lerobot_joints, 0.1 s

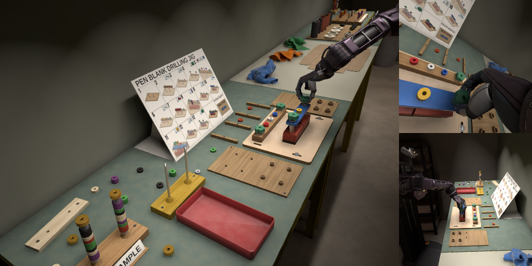R joints 117 32 -123 114 64 -65 98, 520 -88 110, 0 0 -100, 99 -15 0, 27, tips 13 21 104, 20 58 105, 5 61 105, -8 34 53, -18 33 48. Torso joints 628. Base. Camera -35 866 588, 67 -54 -51, -65 -76 -5
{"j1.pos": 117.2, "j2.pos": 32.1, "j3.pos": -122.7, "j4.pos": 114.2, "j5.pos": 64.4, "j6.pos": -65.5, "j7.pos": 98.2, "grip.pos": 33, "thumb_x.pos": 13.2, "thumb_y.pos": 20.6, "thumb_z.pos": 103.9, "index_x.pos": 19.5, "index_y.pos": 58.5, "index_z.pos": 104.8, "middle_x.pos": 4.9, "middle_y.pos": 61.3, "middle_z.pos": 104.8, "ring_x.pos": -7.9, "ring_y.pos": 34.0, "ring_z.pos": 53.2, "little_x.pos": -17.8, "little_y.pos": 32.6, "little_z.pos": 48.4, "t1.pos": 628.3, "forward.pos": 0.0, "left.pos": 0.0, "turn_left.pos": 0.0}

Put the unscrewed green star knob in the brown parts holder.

{"j1.pos": 117.8, "j2.pos": 34.9, "j3.pos": -123.8, "j4.pos": 114.8, "j5.pos": 63.6, "j6.pos": -58.3, "j7.pos": 88.4, "grip.pos": 15, "thumb_x.pos": 14.0, "thumb_y.pos": 32.9, "thumb_z.pos": 100.6, "index_x.pos": 18.9, "index_y.pos": 53.2, "index_z.pos": 103.2, "middle_x.pos": 4.9, "middle_y.pos": 52.3, "middle_z.pos": 102.8, "ring_x.pos": -7.9, "ring_y.pos": 34.0, "ring_z.pos": 51.2, "little_x.pos": -16.8, "little_y.pos": 33.6, "little_z.pos": 46.4, "t1.pos": 629.2, "forward.pos": 0.2, "left.pos": -0.1, "turn_left.pos": 0.0}
